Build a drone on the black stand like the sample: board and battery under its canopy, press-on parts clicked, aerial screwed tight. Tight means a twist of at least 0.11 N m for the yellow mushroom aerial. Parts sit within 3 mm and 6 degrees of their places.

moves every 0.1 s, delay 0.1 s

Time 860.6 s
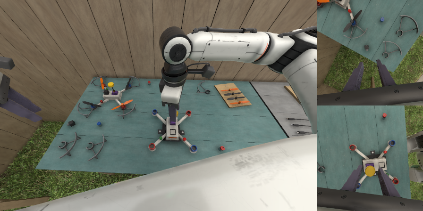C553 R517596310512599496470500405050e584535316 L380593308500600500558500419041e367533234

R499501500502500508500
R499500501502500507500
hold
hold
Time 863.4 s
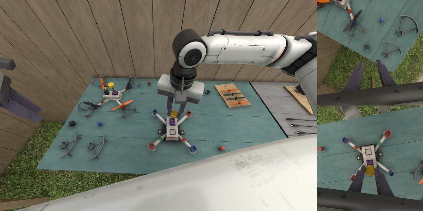C553 R517597310500600500410500544031e591535313 L380593308500600500558500419041e367534234

R500501501500554500500e500497500 Le500500499
R500501501500554500500
R500501501501555500500
R500501501501555500500
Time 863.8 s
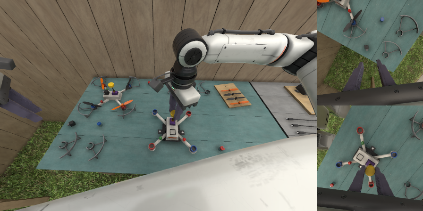C553 R517597310500600500472500596031e592534313 L380593308500600500558500419041e367533234

R500501501501555500500
R500501501501555500500e499497500
R500501501501555500500
R500501501500555500500
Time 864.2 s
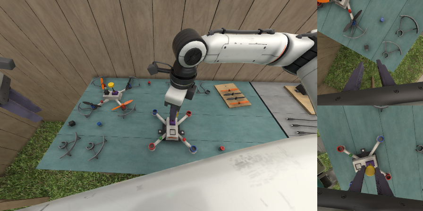C553 R517597310500600500552500586031e591534313 L380593308500600500558500419041e367533234

R500501501500554500500e499497500
R501501501501554500500 Le500502500
R501501500501555499500e499496500
R500501501500555499500
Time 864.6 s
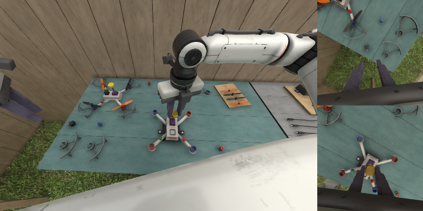C553 R517597310500600500598500520031e592533313 L380593308500600500558500419041e367533234

R500501501500555500500
R500501500500555500500
R500501500500555500500e501495499
R500501500500554500500
